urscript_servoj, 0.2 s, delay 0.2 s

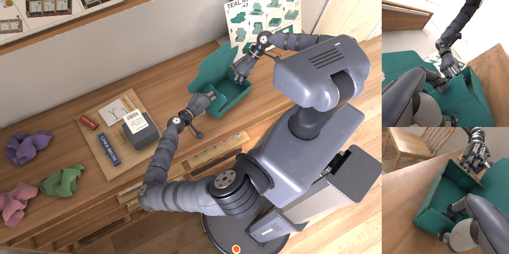R joints 24 67 -44 96 109 -60 -79, 420 -307 40, 2 7 -100, 9 99 7, 3, tips 14 37 123, 24 55 125, 5 56 124, -10 43 56, -22 42 51. L joints 42 29 -77 92 134 -25 -89, 426 -97 79, 4 -67 -74, -4 74 -67, 48, tips 15 -15 124, 24 -79 126, 6 -78 125, -10 -40 66, -21 -39 59. Torso joints 775. Base. Camera 20 421 1171, 32 -31 -90, -71 -70 -1
servoj([0.4218, 1.1694, -0.7727, 1.6727, 1.8950, -1.0547, -1.3821]) # right
rq_move(246) # right
set_thumb([0.014, 0.037, 0.123]) # right
set_index([0.024, 0.055, 0.125]) # right
set_middle([0.005, 0.056, 0.124]) # right
set_ring([-0.010, 0.043, 0.056]) # right
set_little([-0.022, 0.042, 0.051]) # right
servoj([0.7409, 0.5124, -1.3390, 1.6114, 2.3306, -0.4295, -1.5585]) # left
rq_move(127) # left
set_thumb([0.015, -0.015, 0.124]) # left
set_index([0.024, -0.079, 0.126]) # left
set_middle([0.006, -0.078, 0.125]) # left
set_ring([-0.010, -0.040, 0.066]) # left
set_little([-0.021, -0.039, 0.059]) # left
set_torso([0.775])
set_base([0.000, 0.000, 0.0000])

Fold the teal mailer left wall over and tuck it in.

servoj([0.4181, 1.1541, -0.7795, 1.6483, 1.8954, -1.0587, -1.3968]) # right
rq_move(255) # right
set_thumb([0.019, 0.061, 0.112]) # right
set_index([0.020, 0.042, 0.119]) # right
set_middle([0.005, 0.044, 0.118]) # right
set_ring([-0.011, 0.043, 0.056]) # right
servoj([1.2132, 0.4314, -1.8619, 1.6626, 2.2310, -0.1621, -1.1115]) # left
set_thumb([0.015, -0.016, 0.124]) # left
set_index([0.024, -0.078, 0.125]) # left
set_middle([0.006, -0.079, 0.125]) # left
set_ring([-0.010, -0.040, 0.065]) # left
set_torso([0.773])
set_base([0.000, 0.000, -0.0004])
